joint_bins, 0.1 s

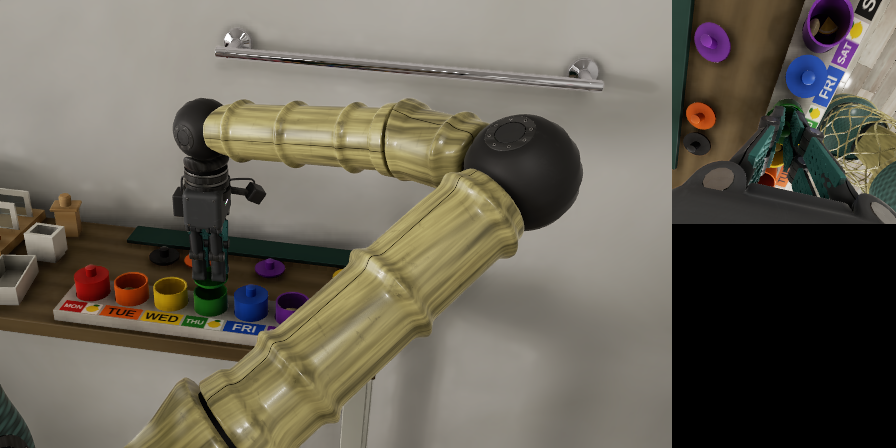R joints 131 44 59 119 -65 -77 -31, 619 -150 93, 1 0 -100, -100 -9 -1, 10. Torso joints 418. Camera -300 -463 714, 87 11 -49, 16 -99 5

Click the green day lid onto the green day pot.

128 128 128 129 127 129 128 0 128
